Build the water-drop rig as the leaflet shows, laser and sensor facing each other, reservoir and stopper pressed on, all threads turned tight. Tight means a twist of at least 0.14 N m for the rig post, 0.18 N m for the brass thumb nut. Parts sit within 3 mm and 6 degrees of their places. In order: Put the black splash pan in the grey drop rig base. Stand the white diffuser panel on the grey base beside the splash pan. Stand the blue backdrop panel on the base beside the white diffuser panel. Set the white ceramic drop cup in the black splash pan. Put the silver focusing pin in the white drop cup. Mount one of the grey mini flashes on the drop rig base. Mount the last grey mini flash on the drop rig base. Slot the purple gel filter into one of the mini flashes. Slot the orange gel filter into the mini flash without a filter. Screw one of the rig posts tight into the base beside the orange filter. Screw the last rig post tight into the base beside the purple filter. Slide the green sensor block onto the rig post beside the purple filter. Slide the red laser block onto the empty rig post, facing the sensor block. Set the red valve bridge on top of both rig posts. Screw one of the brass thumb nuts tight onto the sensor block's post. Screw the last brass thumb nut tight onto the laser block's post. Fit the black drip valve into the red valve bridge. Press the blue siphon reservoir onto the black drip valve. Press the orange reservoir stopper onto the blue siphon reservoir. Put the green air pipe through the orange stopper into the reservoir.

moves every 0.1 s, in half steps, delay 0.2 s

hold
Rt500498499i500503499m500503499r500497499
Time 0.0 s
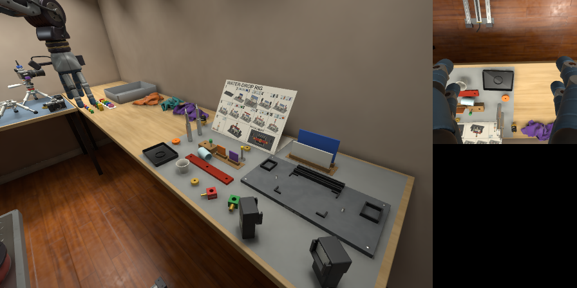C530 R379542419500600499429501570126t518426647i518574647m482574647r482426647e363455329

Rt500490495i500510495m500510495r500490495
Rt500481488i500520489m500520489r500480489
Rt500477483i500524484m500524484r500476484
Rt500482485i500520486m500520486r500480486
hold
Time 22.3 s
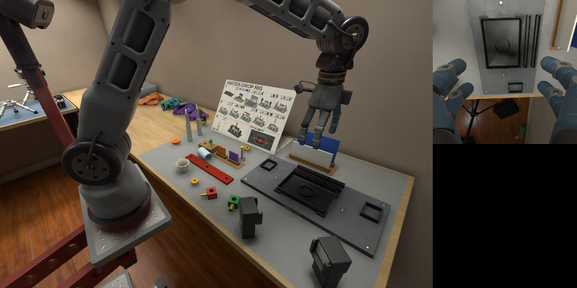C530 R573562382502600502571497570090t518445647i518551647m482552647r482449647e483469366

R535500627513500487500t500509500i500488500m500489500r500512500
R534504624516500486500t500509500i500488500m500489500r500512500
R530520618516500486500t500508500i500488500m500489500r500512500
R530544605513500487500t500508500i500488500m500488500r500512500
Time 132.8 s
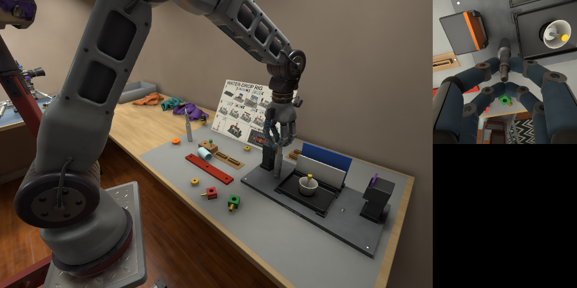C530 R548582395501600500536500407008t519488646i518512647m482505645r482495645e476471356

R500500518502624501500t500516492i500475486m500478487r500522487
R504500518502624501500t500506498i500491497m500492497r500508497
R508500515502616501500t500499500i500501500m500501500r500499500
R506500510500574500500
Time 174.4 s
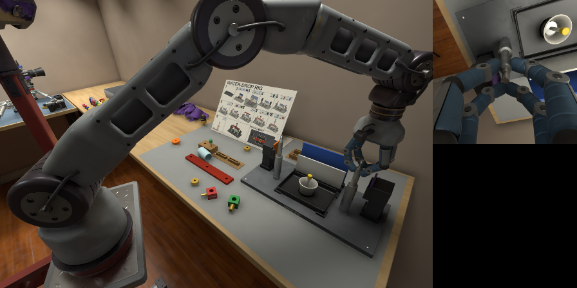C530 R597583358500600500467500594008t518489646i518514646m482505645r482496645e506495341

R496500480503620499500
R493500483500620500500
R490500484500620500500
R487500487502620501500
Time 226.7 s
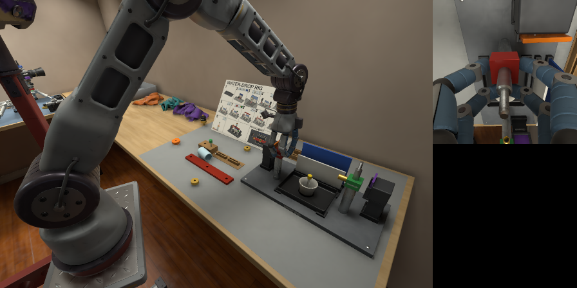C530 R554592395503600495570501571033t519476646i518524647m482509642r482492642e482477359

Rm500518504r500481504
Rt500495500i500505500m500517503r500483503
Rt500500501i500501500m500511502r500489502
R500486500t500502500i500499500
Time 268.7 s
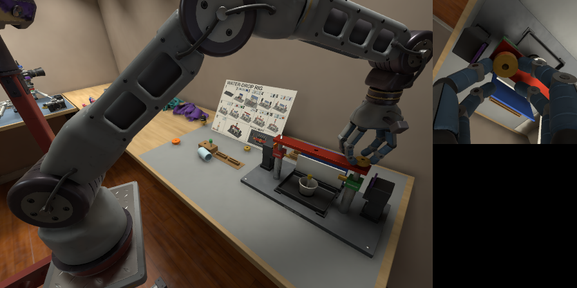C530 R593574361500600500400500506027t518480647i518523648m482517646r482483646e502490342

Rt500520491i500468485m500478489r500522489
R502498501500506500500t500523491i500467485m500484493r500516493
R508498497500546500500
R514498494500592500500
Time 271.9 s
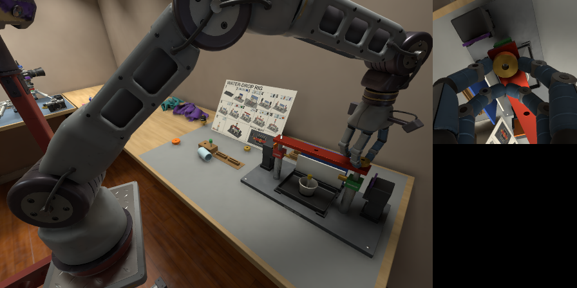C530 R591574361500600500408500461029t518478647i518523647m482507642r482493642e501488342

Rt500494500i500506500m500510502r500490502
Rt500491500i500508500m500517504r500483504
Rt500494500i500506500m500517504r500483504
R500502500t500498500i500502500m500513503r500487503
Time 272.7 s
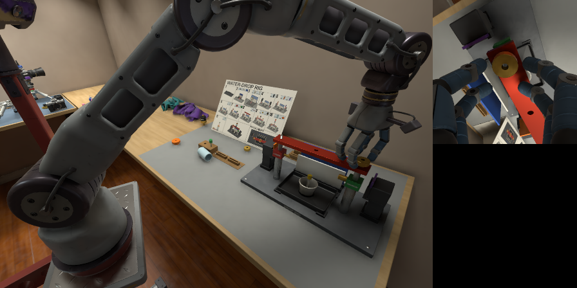C530 R591575361500600500407500462044t518470647i518530647m482527647r482473646e501488342

R498500499500478500500m500501500r500499500
R491500496500434500500
R487500491498398499500
R487498487498386499500
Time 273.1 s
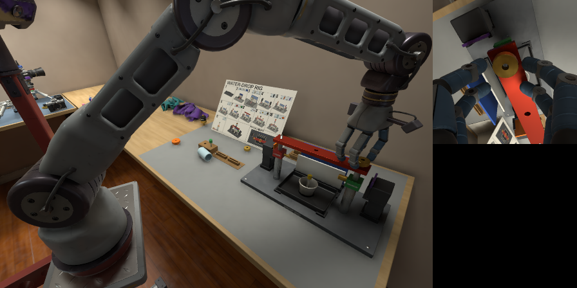C530 R590575360500600500417500444043t518470647i518529647m482529647r482471647e500488342

R491500487498384499500
R493500483500382500500
R497500483500382500500
R501498480498382499500
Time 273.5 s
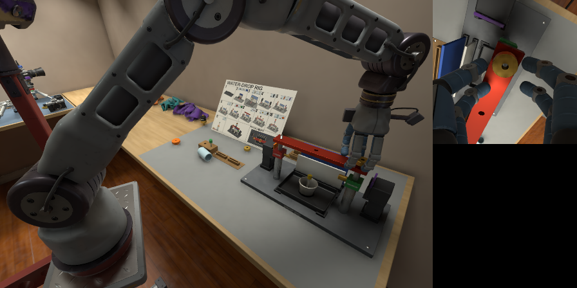C530 R588575358500600500487500401043t518470647i518529647m482529647r482471647e498486340

R504500484498382499500
R508500484498382499500
R512502486500384500500
R514500489500384500500
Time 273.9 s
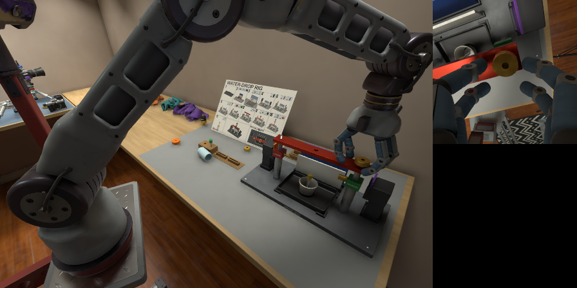C530 R589575354500600500566500425043t518470647i518529647m482529647r482471647e499485339

R515500492498382499500
R518500496498382499500
R518500500498382499500
R518500504498382499500
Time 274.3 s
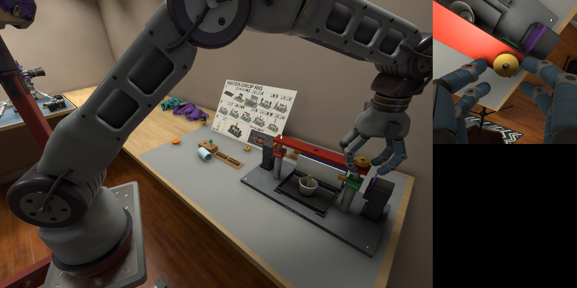C530 R592575352500600500600500500043t518470647i518529647m482529647r482471647e501488338

R516500508498382499500
R515500510500384500500
R512500513500384500500
R508500515498382499500
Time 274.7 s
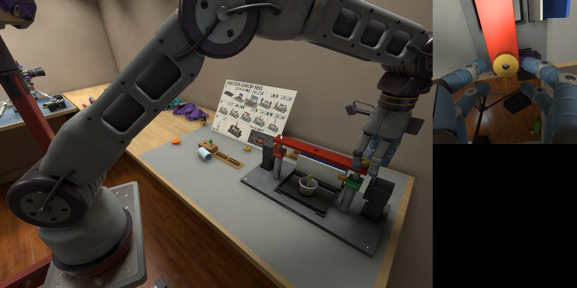C530 R596575353500600500566500575043t518470647i518529647m482529647r482471647e504491339

R505500516498382499500t500504500i500496500m500497500r500503500
R503500517498384499500t500507500i500493500m500493500r500507500
R499502515500404500500t500510500i500490500m500490500r500510500
R499500511500444500500t500511500i500488500m500489500r500511500
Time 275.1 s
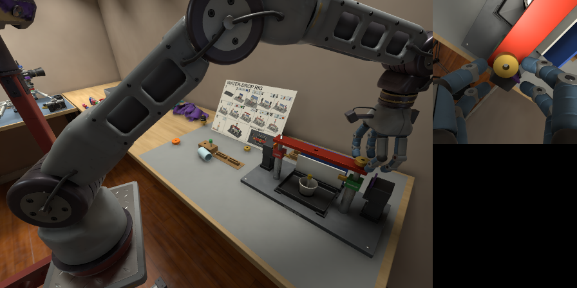C530 R597575357500600500488500599037t518474647i518527647m482527647r482473647e505493340

R501500503500478500500t500502499i500495498m500497499r500503499
R500500500t500512494i500479491m500483492r500517492
Rt500524487i500463479m500469482r500531482
Rt500531483i500455472m500463476r500537476
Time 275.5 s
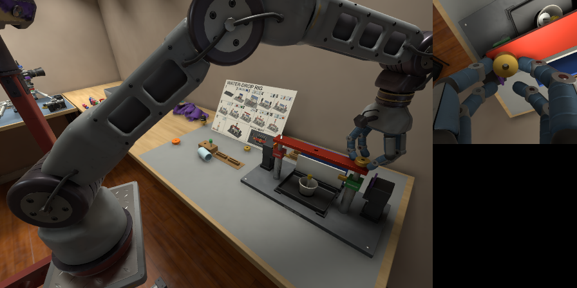C530 R597575358500600500462500593028t518479646i518522647m482516645r482484645e505494341

Ri500456474m500475484r500525484
Rt500532483i500454472m500474484r500526484
R501498498500504500500
R501498494500540500500
R502498487500582500500t500531484
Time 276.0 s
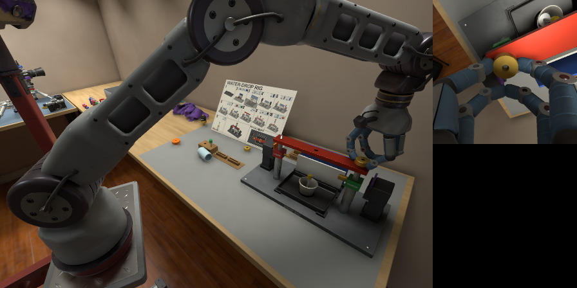C530 R597575358500600500463500593024t518481645i518521646m482505640r482495640e505493341

R502498483500606500500
R497498483500610500500
R495498484502612501500
R492498485502612501500
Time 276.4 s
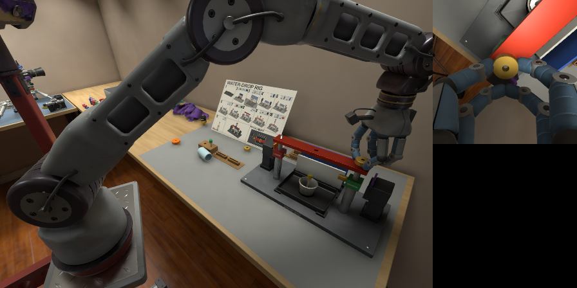C530 R597575356500600500520500598024t518481645i518521646m482505640r482495640e505493340

R489498486502612501500
R486498488500610500500
R484498492500610500500
R485498495502612501500
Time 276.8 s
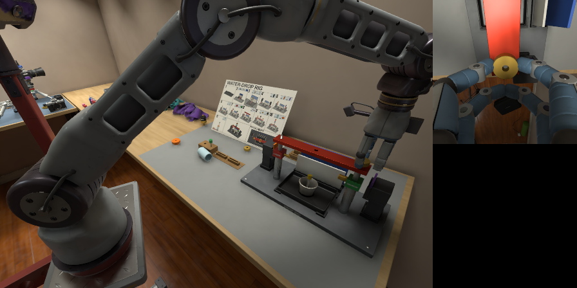C530 R594575353500600500584500554024t518481645i518521646m482505640r482495640e503490338

R483498498502612501500
R484498501502612501500
R484498505502612501500
R485498508502612501500
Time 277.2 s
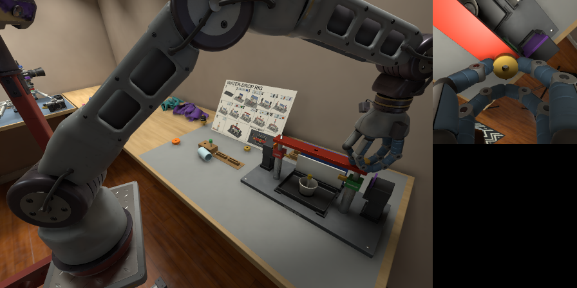C530 R591575353500600500597500477024t518481645i518521646m482505640r482495640e500487338

R486498511502612501500
R490498511501606503500
R492498507499570502500
R495498502500530500500
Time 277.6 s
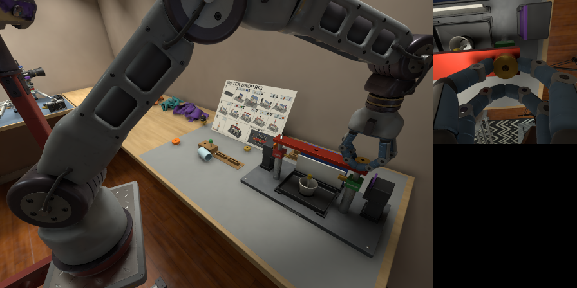C530 R589575355501600500551500414024t518481645i518521646m482505640r482495640e499486339

hold
hold
R496498504499528502500
R495498506499550502500
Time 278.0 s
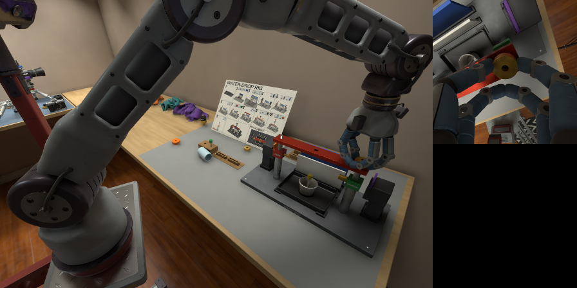C530 R589575356501600500532500405024t518481645i518521646m482505640r482495640e498485339

R497498505500540500500
hold
hold
hold
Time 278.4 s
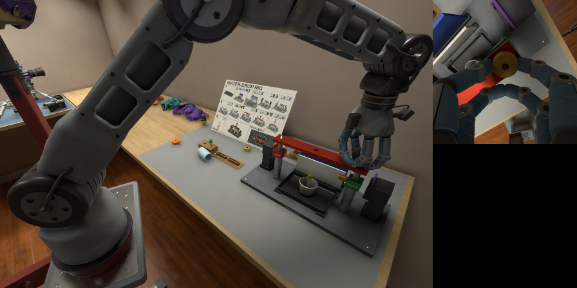C530 R588575357500600500508500400024t517481645i518521646m482505640r482495640e498485340

hold
hold
R500496500
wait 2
Rt501524489i500464481m500480488r500520488
R500496500t500509497i500486496m500492497r500508497
Rt500499500i500500501m500500501r500500501
Ri500501500m500501500r500499500
Rt500500499
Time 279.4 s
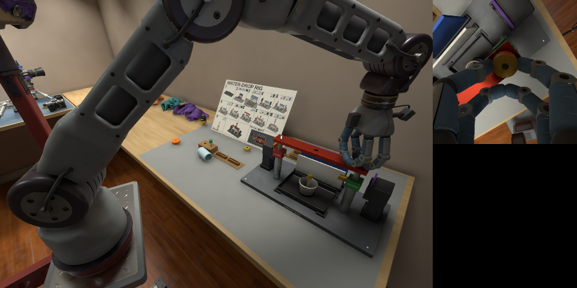C530 R588575356500600500508500400026t517480646i518522647m482506641r482494641e498485340

Rt500500499i500500499m500500499r500500499
Rt500498499i500502499m500502499r500498499
Rt501493500i500506499m500511502r500489502
Rt501490501i500509500m500518504r500482504
Rt501493502i500506501m500518505r500482505
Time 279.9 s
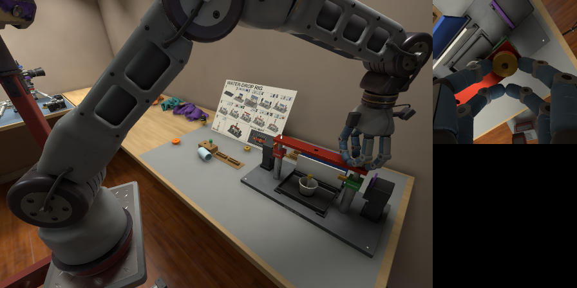C530 R588575357500600500508500400033t517476645i518525646m482509641r482491641e498485340

Rt501497501i500502501m500513504r500487504
Rm500508502r500492502
Rt500501500i500499500
hold
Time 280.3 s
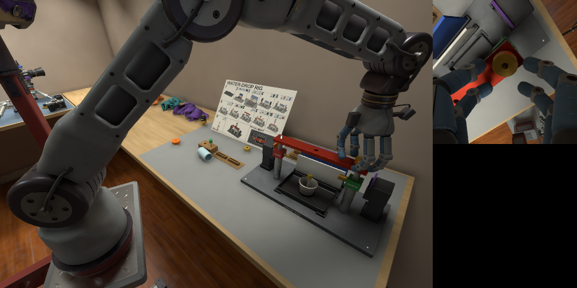C530 R588575357500600500508500400045t519469647i518531647m482527646r482473646e498485340

hold
R500482500m500501500
R500464500
R500456500
R500464500
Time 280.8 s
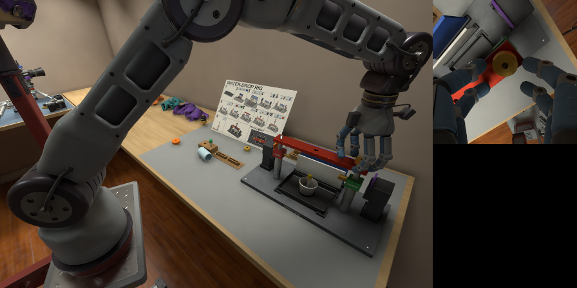C530 R588572357500600500508500400044t518470647i518530647m482529646r482471646e498484340

R498478499
hold
R500500500
hold
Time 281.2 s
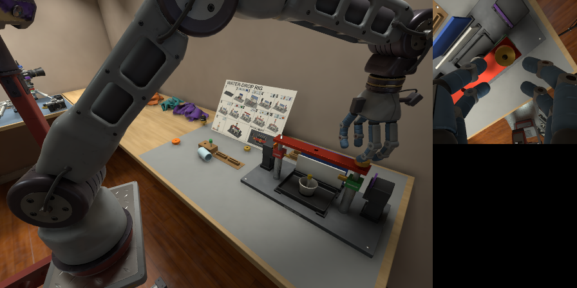C530 R588566356500600500508500400044t518470647i518530647m482530646r482471646e496483339

B501501501
B507503511
B519507529
B530512545
R500500504500500500500 B535513551
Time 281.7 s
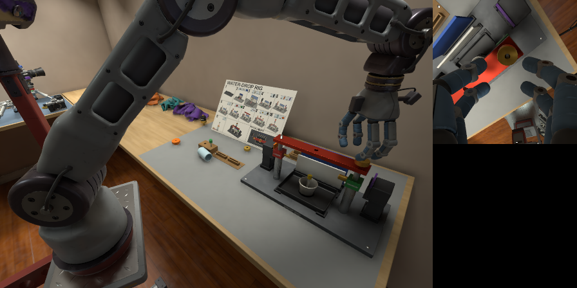C530 R588566362500600500510500400044t518470647i518530647m482530646r482471646e497483347

B531510545
B520505528
hold
hold
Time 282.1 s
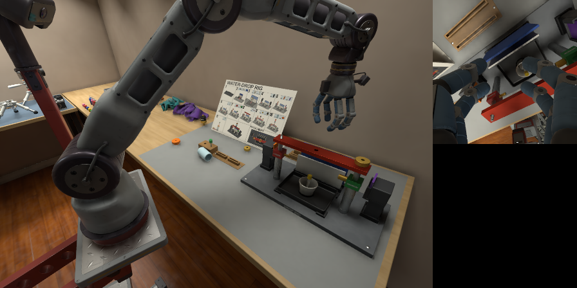C530 R587566404500600500523500403044t518470647i518530647m482530646r482471646e500483374

hold
hold
hold
hold
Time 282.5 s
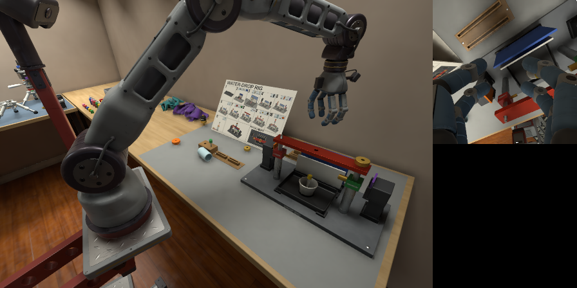C530 R587566405500600500523500403044t518470647i518530647m482530646r482471646e499483373

R496472503500498500500
R487452509500492500500
R456482534500470500500
R426536559500448500500
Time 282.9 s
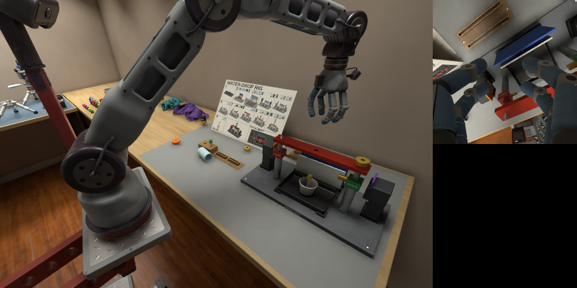C530 R586561406500600500526500403044t518470647i518530647m482530646r482471646e498482373

R409568571498438499500
R408576568498438499500
R410578569500440500500
R411578567500440500500
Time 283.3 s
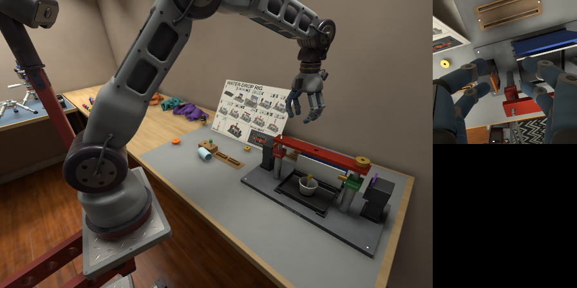C530 R569572419501600499562499422044t518470647i518530647m482530646r482471646e489476379

R410578569500440500500
R410580569499440502500
R410578569499438502500
R412578568502440501500
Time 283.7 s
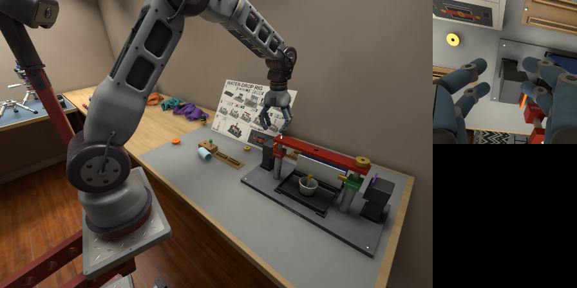C530 R550588433500600499590499456044t518470647i518530647m482530646r482471646e483476387

R417584563502444501500
R428590555500450500500
R456582534500470500500
R483564512
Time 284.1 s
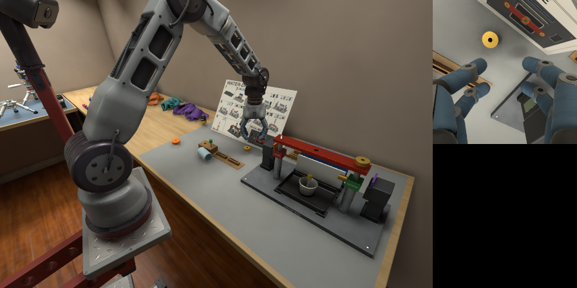C530 R532606446500600499600500496044t518470647i518530647m482530646r482471646e481480398

R499538502502498501500
hold
R502502501
hold
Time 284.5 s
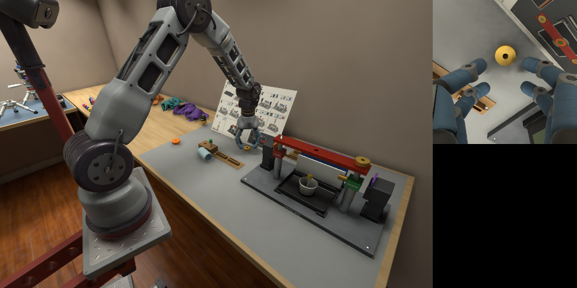C530 R530615448500600500600500501044t518470647i518530647m482530646r482471646e483484402

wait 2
R500514500
R499528502
R499534502
R499528502t500502500i500498500m500498500r500502500
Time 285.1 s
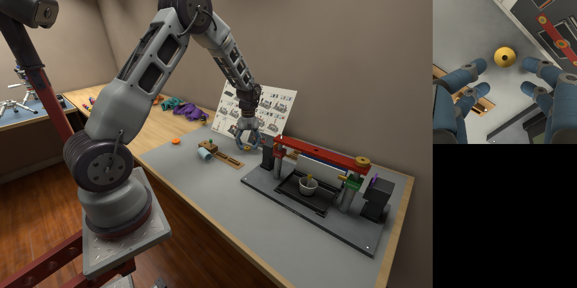C530 R530618448500600500600500501044t518470647i518530647m482530646r482471646e484486403

R500520500t500505500i500494500m500495500r500505500
R500510500t500509500i500491500m500492500r500508500
R500504500t500511500i500489500m500489500r500511500
Rt500511500i500488500m500488500r500512500
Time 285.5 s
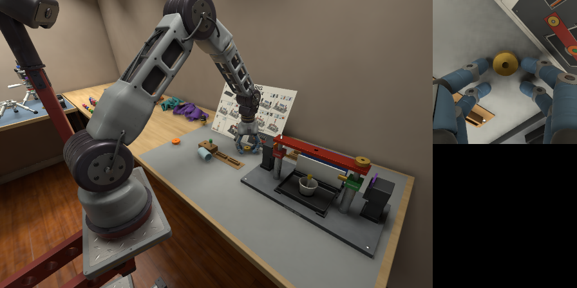C530 R530622448500600500600500501035t518475647i518526647m482526646r482474646e485488404

Rt500502499i500495498m500496499r500504499
Rt500508496i500485494m500490496r500510496
Rt500514493i500476489m500484492r500516492
Rt500516493m500484492r500516492
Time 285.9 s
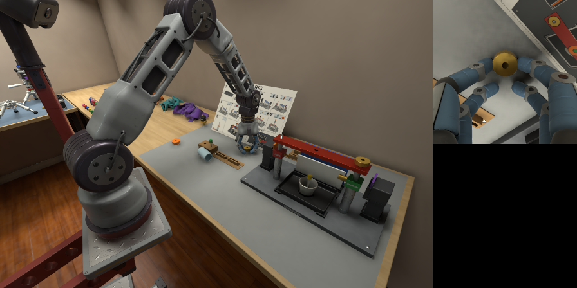C530 R530623448500600500600500501028t518478647i518522647m482516645r482484645e485488404

Rt500520493i500474490m500486494r500514494
hold
hold
R500470500t500518493i500473489
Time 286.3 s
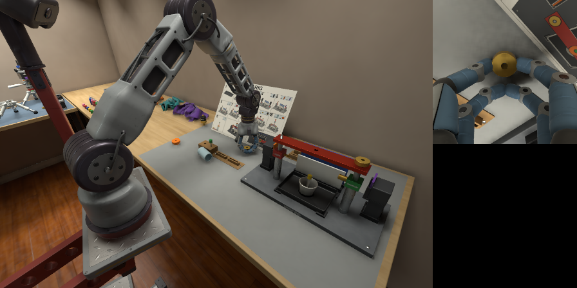C530 R530623448500600500600500501025t518480646i518521646m482506641r482494641e485488404

R501436498
R504402491500492500500
R513388479500482500500
R527386455500460500500
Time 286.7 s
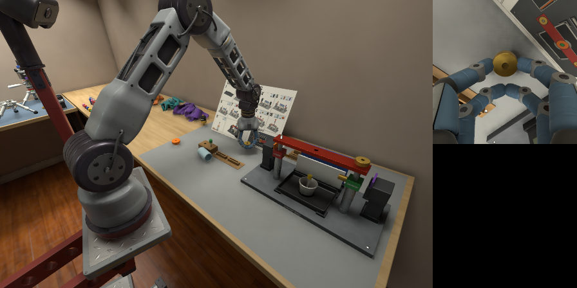C530 R530611448500600500600500503025t518480646i518522647m482506641r482494641e482482400

R541398431498440499500
R548408417498430499500
R549412415498426499500
R552414414497424501500
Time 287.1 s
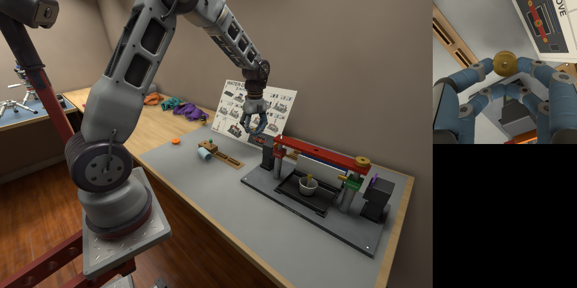C530 R538589435501600500592499540025t518480646i518522647m482506641r482494641e477472387

R552414414497422501500
R551414411498422499500
R550412413498422499500
R550414413498422499500
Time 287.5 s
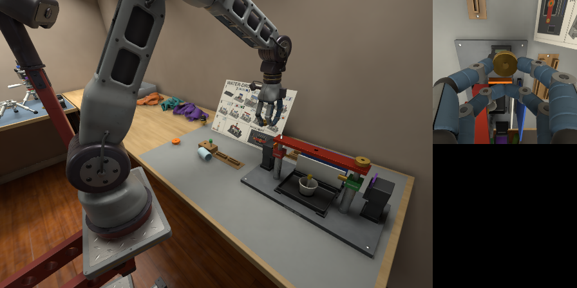C530 R549571417500600500557500582025t518480646i518522647m482506641r482494641e475466375

R551428416497424501500
R541482431498438499500
R530544453500456500500
R516570477500478500500
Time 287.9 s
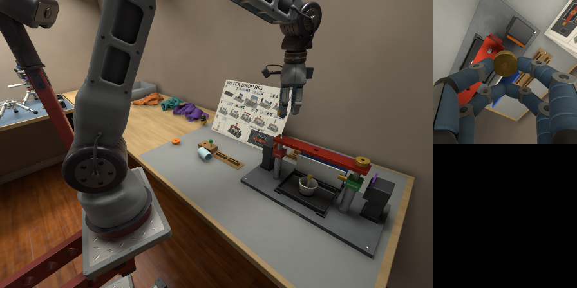C530 R559558400500600500509500600025t518480646i518522647m482506641r482494641e475464367

R506562492
R500538500
R500516500498500499500
hold
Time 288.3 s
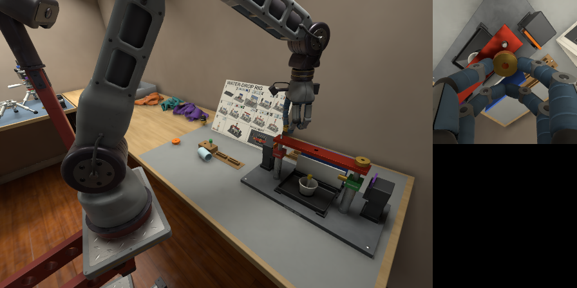C530 R561570397500600500499500600025t518480646i518522647m482506641r482494641e480467367

hold
hold
R496500500
R491500500
R489500499
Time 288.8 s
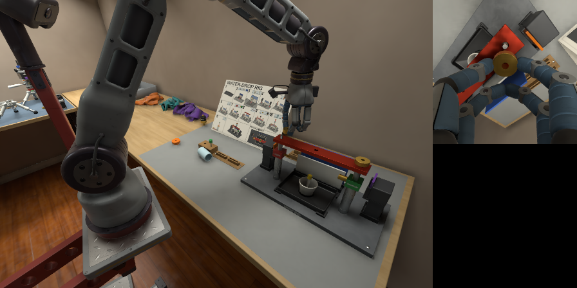C530 R561571397500600500499500600025t518480646i518522647m482506641r482494641e480467367

R489500499499500502500
R488500501
R488502501
R488502501
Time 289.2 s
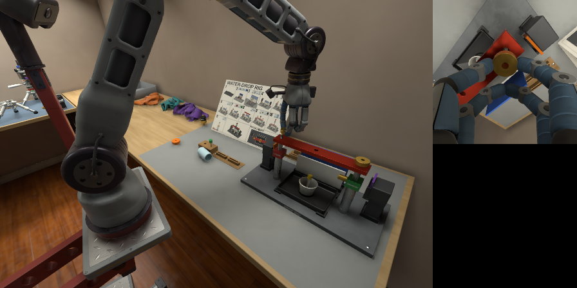C530 R558571397500600499499501600025t518480646i518522647m482506641r482494641e479466367

R491504500
R496506500
R498510499
R500512500
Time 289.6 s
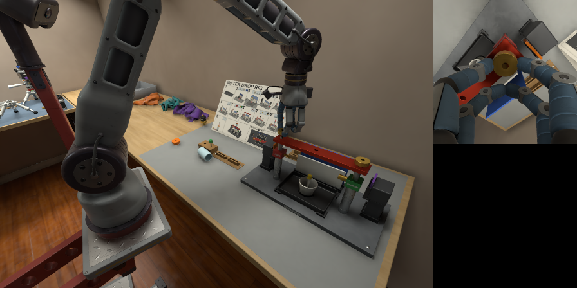C530 R557572397500600499499501600025t518480646i518522647m482506641r482494641e478466367

R500512500
R500510500
hold
hold
